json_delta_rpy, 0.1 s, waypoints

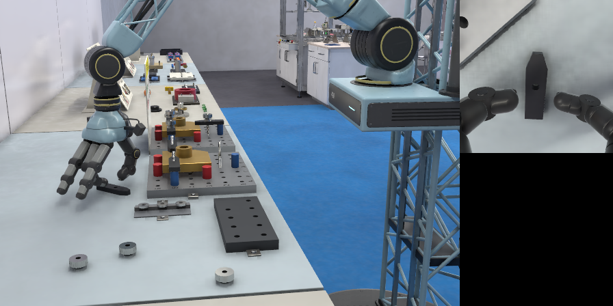R 756 198 26, 0 0 -100, 57 82 0, 39, tips 0 -32 158, 30 124 157, 0 30 160, -30 125 157. Base. Camera 521 1415 427, -4 -96 -27, -100 4 -1

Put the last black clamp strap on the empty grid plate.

{"arm": {"position": {"x": -0.1, "y": -0.1, "z": -25.6}, "grip": 0.26, "thumb": {"thumb_x": 0.0, "thumb_y": -0.3, "thumb_z": -0.2}, "index": {"index_x": 0.0, "index_y": -0.7, "index_z": 0.8}, "middle": {"middle_x": 0.0, "middle_y": 0.0, "middle_z": -0.3}, "ring": {"ring_x": 0.0, "ring_y": -0.6, "ring_z": 0.8}}}
